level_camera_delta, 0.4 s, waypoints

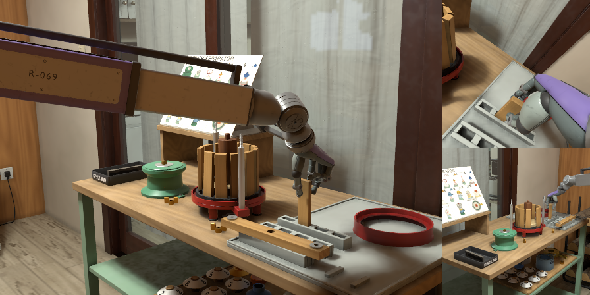R 192 334 1137, -10 99 10, 75 1 66, 26, tips 15 27 122, 23 68 123, 6 68 123, -9 30 76, -18 32 67. Base. Camera 456, 0 20 98, 100 2 0

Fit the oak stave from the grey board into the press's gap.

R500489502488502490501t500499500i500500500m500499500r500500502l500500504 B500500500
